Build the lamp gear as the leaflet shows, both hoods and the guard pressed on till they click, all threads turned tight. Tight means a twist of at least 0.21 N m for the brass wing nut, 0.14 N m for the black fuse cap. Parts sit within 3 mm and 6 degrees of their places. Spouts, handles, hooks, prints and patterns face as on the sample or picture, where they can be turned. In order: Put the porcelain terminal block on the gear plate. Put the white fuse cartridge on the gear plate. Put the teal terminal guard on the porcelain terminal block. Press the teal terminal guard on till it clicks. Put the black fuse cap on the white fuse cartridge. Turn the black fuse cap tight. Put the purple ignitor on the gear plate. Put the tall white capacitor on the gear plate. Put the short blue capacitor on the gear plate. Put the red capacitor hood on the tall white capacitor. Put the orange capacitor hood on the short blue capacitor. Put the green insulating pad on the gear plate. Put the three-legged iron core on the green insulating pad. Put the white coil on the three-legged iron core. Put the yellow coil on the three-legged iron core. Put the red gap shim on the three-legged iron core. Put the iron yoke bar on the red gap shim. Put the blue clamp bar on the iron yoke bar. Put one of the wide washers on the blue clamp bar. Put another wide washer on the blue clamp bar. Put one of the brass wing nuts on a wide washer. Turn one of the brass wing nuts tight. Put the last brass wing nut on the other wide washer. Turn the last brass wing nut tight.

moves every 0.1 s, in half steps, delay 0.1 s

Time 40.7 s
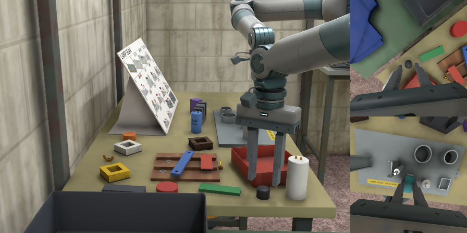C517 R571606589504600500505500600026e569522673 L549604466500600500416500554045e597506402

R503504505
R505504504500502500500
R507504503500506500500
hold
R507504500499500498500
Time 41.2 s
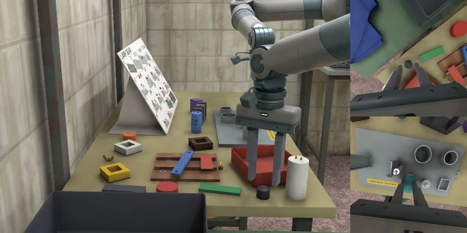C517 R571606590503600500504500600026e569522673 L549604466500600500416500554045e597506402

R508504498501494497500
hold
R507506496499500498500
R503504498499506498500
R502504499
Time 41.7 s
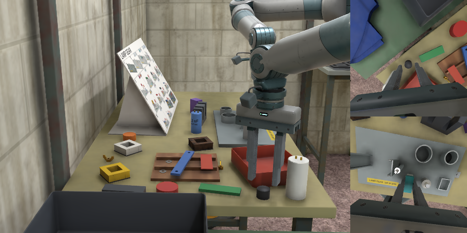C517 R572606589503600500503500600026e568522673 L549604466500600500416500554045e597506402

R499504498499500498500
R499506498499494498500
R498506501
R497504499499498498500
R496504500499504498500
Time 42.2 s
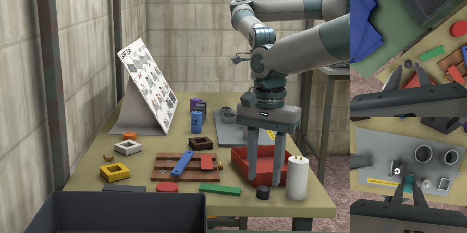C517 R571606589503600500503500600026e569522673 L549604466500600500416500554045e597506402

R497504499499506498500
R498504501500502500500
R500504504500496500500
R500504504500494500500
R503504505500498500500
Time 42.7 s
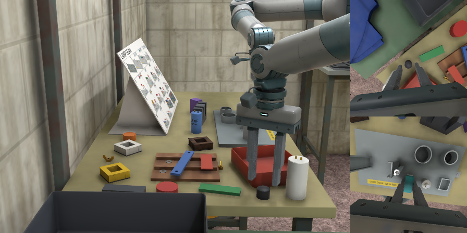C517 R571606589504600500504500600026e569522673 L549604466500600500416500554045e597506402

R503504505500504500500
R504504507500508500500
R504504507501504497500
R507504508499498498500
R508504505499494498500
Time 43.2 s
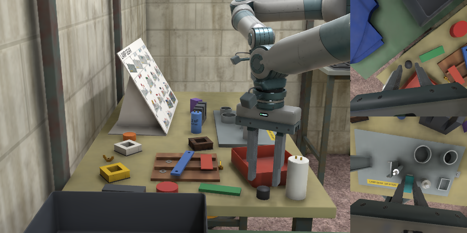C517 R571606590504600499505500600026e569522674 L549604466500600500416500554045e597506402

R509504504
R509504504502502499500
R511504503502506496500
R511504503
R505506501501500497500
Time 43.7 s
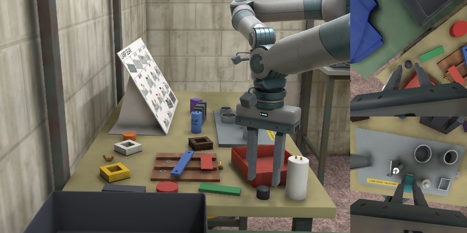C517 R572607590503600499504501600026e569522674 L549604466500600500416500554045e597506402

hold
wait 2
R504504502
R503504501
R503504498499496498500
R502504496
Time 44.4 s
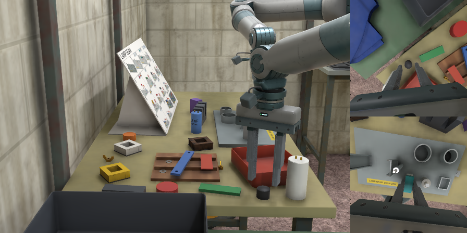C517 R572607590503600500504500600026e569522673 L549604466500600500416500554045e597506402

R502504496499500498500
R501504495499506498500
R500504493
R500504496500500500500
R498504497499494498500
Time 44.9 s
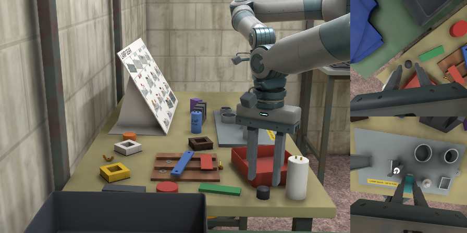C517 R572607589504600500505500600026e569522672 L549604466500600500416500554045e597506402

R497504495
R494504494499498498500
R494504494498504501500
R494504494498506501500
R498504497498506501500
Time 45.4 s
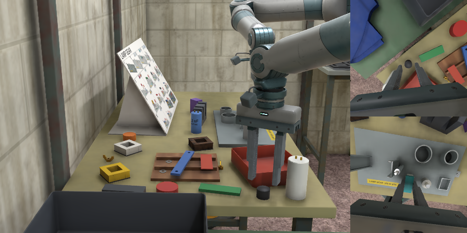C517 R571607589504600500505499600026e568522672 L549604466500600500416500554045e597506402

R499502498
R501502502
R502502503497498499500
R503502505497494499500
R506504506500492500500
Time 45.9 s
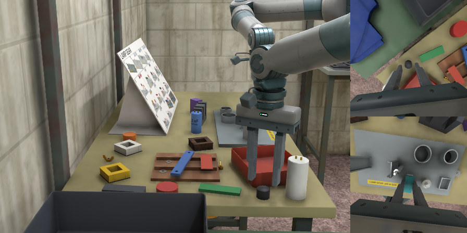C517 R571607589504600500505500600026e569523673 L549604466500600500416500554045e597506402

hold
hold
R504502502499498498500
R502504503499494498500
R502504503499492498500
R500504504499492498500
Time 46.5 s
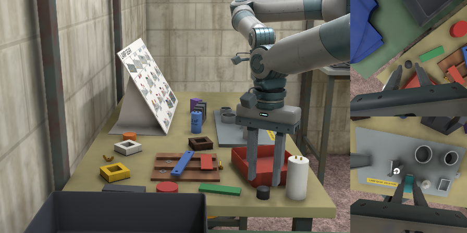C517 R571607590503600499501501600026e569523673 L549604466500600500416500554045e597506402

R500504507
hold
R501506509
hold
hold
R501508509
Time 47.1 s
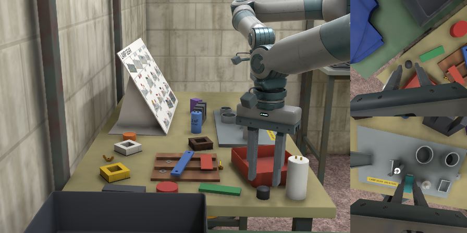C517 R571607590503600498499502600026e570523674 L549604466500600500416500554045e597506402

R502512511503500498500
R503516510503502498500
R503518510
hold
hold
hold
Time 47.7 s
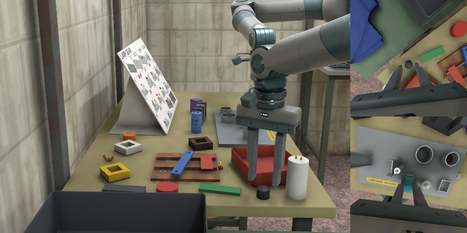C517 R571607590503600499500501600026e570523674 L549604466500600500416500554045e597506402

hold
R502518511
R502522511
R502526511
R502528511
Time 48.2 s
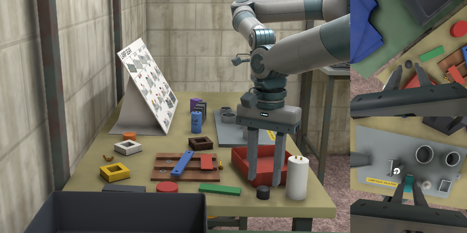C517 R572608590503600499500501600027e570524674 L549604466500600500416500554045e597506402

hold
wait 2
R502530511
R502534511502500499500
R502536511
R502536511
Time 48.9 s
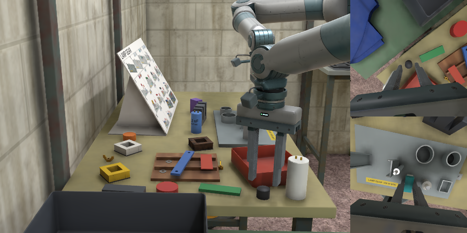C517 R572608590504600499500501600027e570524674 L549604466500600500416500554045e597506403

hold
hold
hold
hold
hold
R502518511
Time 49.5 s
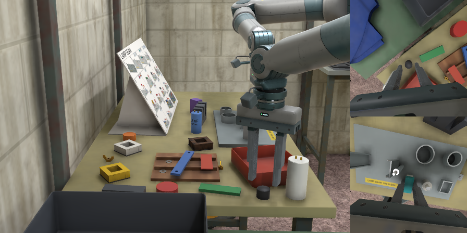C517 R571609590504600499500501600026e570525674 L549604466500600500416500554045e597506403

R503508510502500499511
R503506510
R503500505
hold
R504492500501500502500
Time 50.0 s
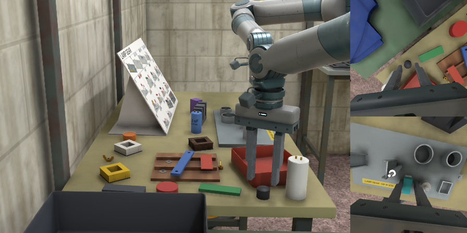C517 R571610591504600499500501600037e570525674 L549604466500600500416500554045e597507402

R500480500502500503500
R497468499501500506500
R497464499
R500468500499500505500
hold
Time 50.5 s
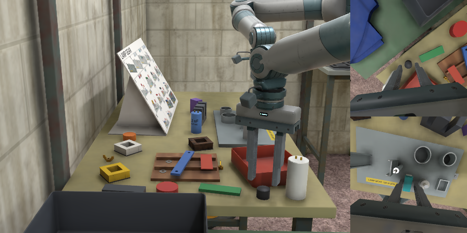C517 R571605591501600500500500600037e569522674 L549604466500600500416500554045e597506402

R501490502
hold
R501498502500500500463
hold
R503498501500500500500
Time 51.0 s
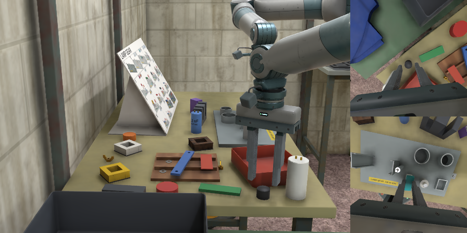C517 R571602589500600498500502600009e570521674 L549604466500600500416500554045e597506402

R502510515502500499522
hold
hold
hold
R503502498500500500478
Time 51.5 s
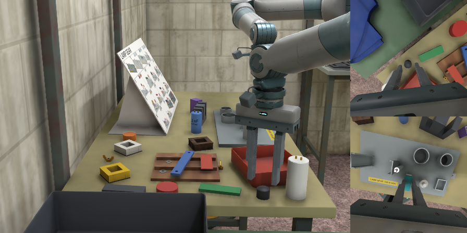C517 R571603591500600499500501600022e570521674 L549604466500600500416500554045e597506402

R504518495500504500500
R506534494503508501500
R506542494
R506550494
R504556495 L498500501
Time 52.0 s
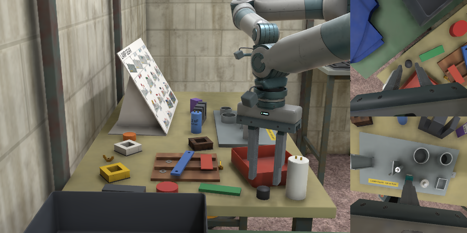C517 R571603590497600501503499600000e569521673 L550604466500600500416500554045e597506402

R504560495
R497502502500500500510 L497502502
R497502502499500498505
R496502500499500498500
L500496500
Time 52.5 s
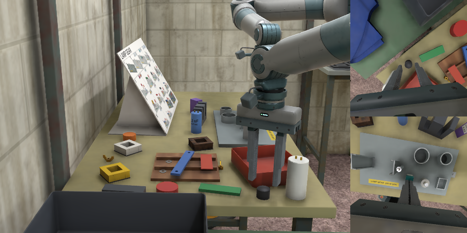C517 R571603589496600502504498600002e568522672 L549605466500600500416500554045e597507403

hold
hold
hold
hold
R505496504499500498500
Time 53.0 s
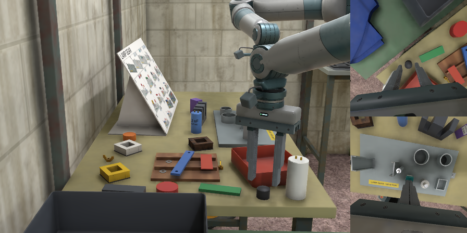C517 R570603590496600502504499600000e568521672 L549604466500600500416500554045e597506402

R507492503498500497540
R508488502497500495500
R508486502497500495500
hold
hold
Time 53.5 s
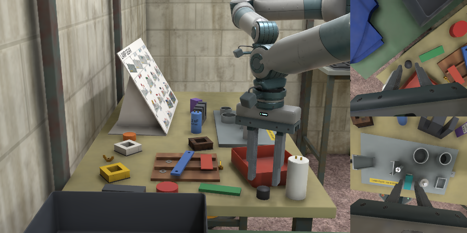C517 R571602590499600500504500600040e569521673 L549604466500600500416500554045e597506402

R503498501499500498500
L501500502
hold
hold
hold
R501502502501500506500
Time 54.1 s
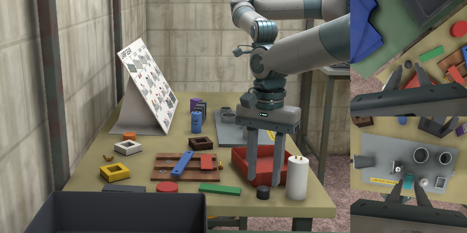C517 R571601590500600500504500600040e569520674 L549604466500600500416500554045e597506402

R501506502501502513500
R503510501501504521500
R503512501500506523500
R503516501502504522500
R502520499501504518500
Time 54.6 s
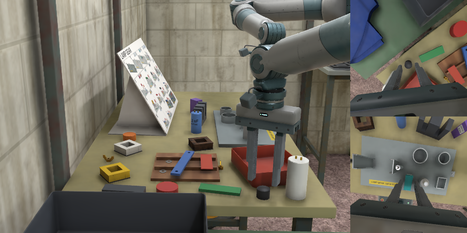C517 R571603590488599501506500600040e569523672 L549604466500600500416500554045e597506402

R503520501500502512500
R503518501
hold
R503506501
hold
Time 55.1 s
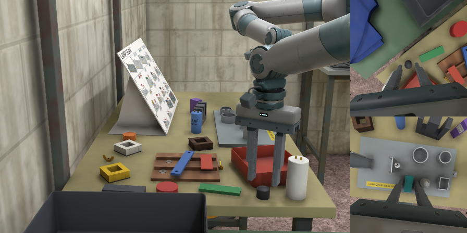C517 R571607590483598501507500600040e568526671 L549604466500600500416500554045e597506402

hold
hold
R501498502500500500478
hold
hold
hold
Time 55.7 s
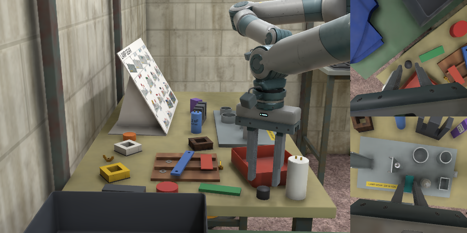C517 R571607590483599501507500600026e568527671 L549605466500600500416500554045e597507402

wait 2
R503498501500500496500
R503498501500500493500
R501496502500500488500
R501496502499500487500
R499496503499500487500
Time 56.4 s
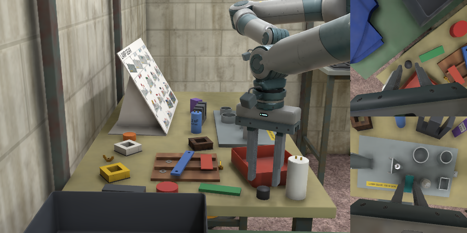C517 R571607590487599501507500600026e568526672 L549605466500600500416500554045e597507402

R501496502497500488500e504486507
R501498502498500489500
R501500502
hold
hold
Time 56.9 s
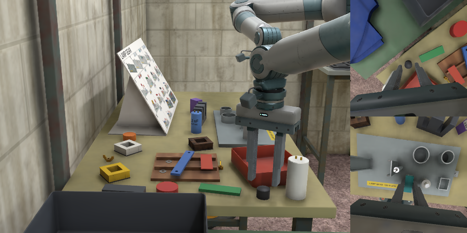C517 R571606590495600500507500600026e569524673 L549605466500600500416500554045e597506402

hold
R501500502501500497500
R501502502499500491500
R503504501498500489500
R503508501
R503508501
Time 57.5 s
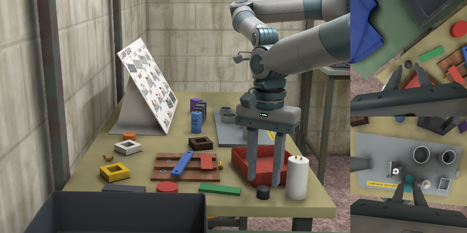C517 R571607590499600500507500600026e569524673 L549605466500600500416500554045e597506402

R503506501
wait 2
R501510502
R501518502
R501522502
R501526502
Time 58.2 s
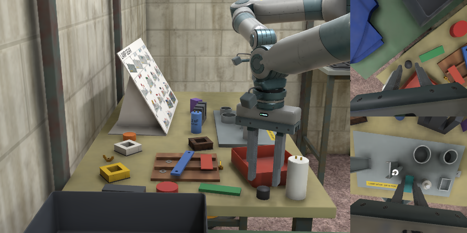C517 R571608590500600500507500600026e569525673 L549604466500600500416500554045e597506402

R501526502
hold
hold
R502514503 L501510502
R502504503500502500511 L504522502
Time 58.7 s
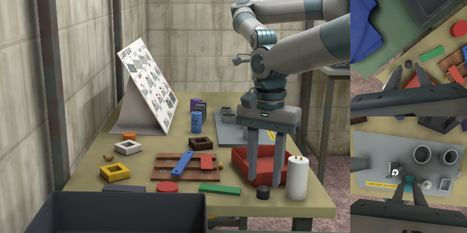C517 R571608590500600500507500600026e569525673 L549605466500600500416500554045e597506403

R502502503 L504532502
R503498501 L504536502
R503480501500500500500 L503528501
R503464501500500500500 L504518500
R495448508500506500500 L504510500
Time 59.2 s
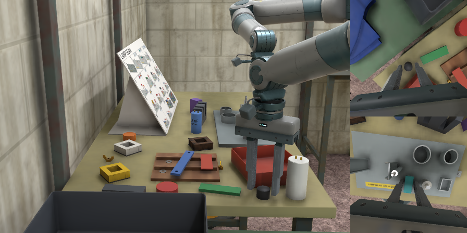C517 R571607590501600500507500600037e569524673 L549611466500600500416500554045e596509403

R486440515500514500500 L503504501498500501477
R464440533500524500500 L501500502
R445448552500534500506
R425462569500540500500e540464555 L501498502500500500500
R414474578500544500500 L502496503
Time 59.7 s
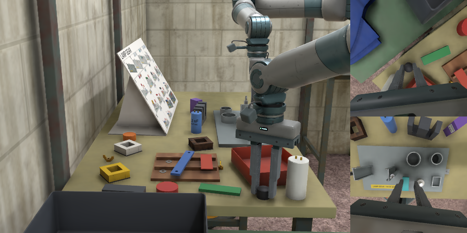C517 R566597594500600500519500598044e572517678 L549612466500600500416500554029e595510403

R408482583500544500500 L502482503
R404488586501546502500 L503464505500496500500
R404490586501546502500 L507440519500486500500
R404490586501546502500 L512422539500474500500e487466513
R404490586501544502500 L517414567500460500500
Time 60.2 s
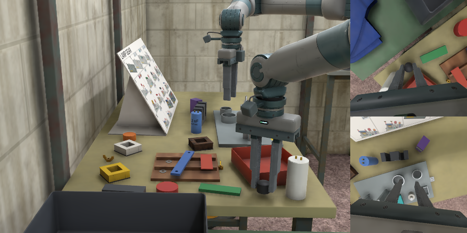C517 R546593611501600500550500587043e580514688 L550608467500600500414500551029e596508403

R404490586501544502500e509496511 L519416589500448500500
R410494580501542502500e505494504 L521426609500440500500
R419498572501538502500 L523440619500436500500
R436508557501530502500 L523454628502434499500
R455518541501524502500 L524462633502432499500
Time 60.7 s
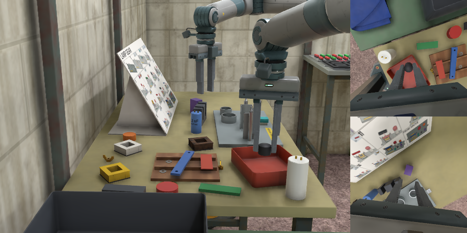C517 R526592627501600500574500567043e583513690 L553591485499600499402499518029e586499411

R475522524 L525468634502432499500e409468604
R490522511 L527472633502432499500
R498514504 L525472634502432499500
L527472633500430500500
L527474633500430500500e430472631
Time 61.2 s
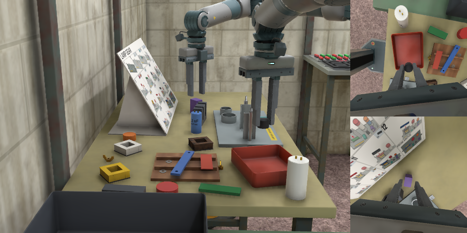C517 R520596633501600500581499559043e582515690 L557585513500600500405500469029e567493432

L528476632501430502500e439472635
L527478633503430501500e449474636
R503498498 L528482635503428501500
L526488636503428501500
L525494634500426500500
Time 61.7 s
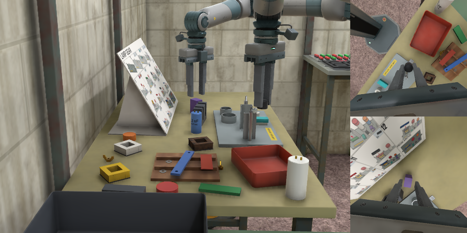C517 R520596633500600500581500559043e582515690 L563580544500600500436500423029e553486467

L522500634500424500500e477496644
L522506634503422501500e486500644
L522514634503420501500e493504640
L521522632503418501500
L520528630501418502500
